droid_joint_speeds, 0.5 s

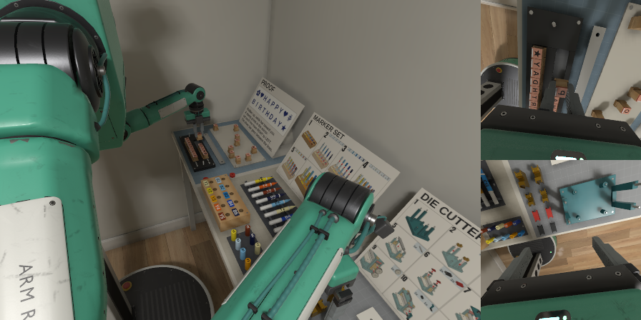R joints -3 60 -6 122 60 -98 31, 405 -424 267, 0 0 -100, 0 -100 0, 110. L joints -6 13 25 99 15 -98 70, 386 495 74, 0 0 -100, 100 5 0, 19. Torso joints 880. Base. Camera 187 -626 740, 28 76 -59, 94 -34 1

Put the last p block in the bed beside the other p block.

[0.00, 0.00, 0.00, 0.00, 0.00, 0.00, 0.00, 0.00, -0.03, -0.03, -0.01, 0.00, -0.01, 0.04, 0.00, 1.00, 0.000, 0.000, 0.000, 0.000]
